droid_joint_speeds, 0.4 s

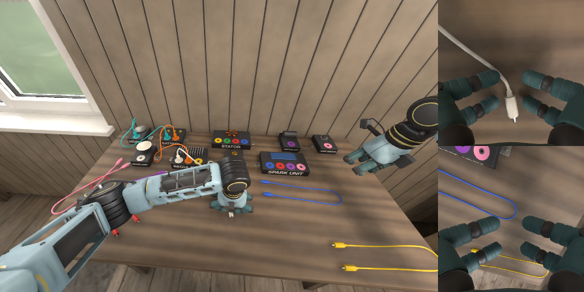R joints 51 68 -33 102 79 -102 94, 484 -378 146, 17 7 -98, 34 -94 -1, 22, tips 19 -19 109, 19 20 109, -19 19 109, -19 -19 109. L joints 56 15 -73 103 51 -101 166, 411 -12 0, 14 -1 -99, -4 -100 0, 22, tips 19 19 109, 19 -19 109, -19 -22 110, -19 22 110. Torso joints 642. Base. Camera 137 5 528, 73 6 -68, 8 -100 0

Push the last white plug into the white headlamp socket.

[0.00, 0.00, 0.00, 0.00, 0.00, 0.00, 0.00, 0.80, 0.000, 0.000, 0.000, 0.000, 0.000, 0.000, 0.000, 0.000, 0.000, 0.000, 0.000, 0.000, 0.11, -0.01, 0.07, 0.06, 0.12, -0.12, 0.05, 0.80, 0.000, 0.000, 0.000, 0.000, 0.000, 0.000, 0.000, 0.006, -0.002, 0.000, -0.011, -0.005, 0.002, 0.000, 0.000, 0.000]
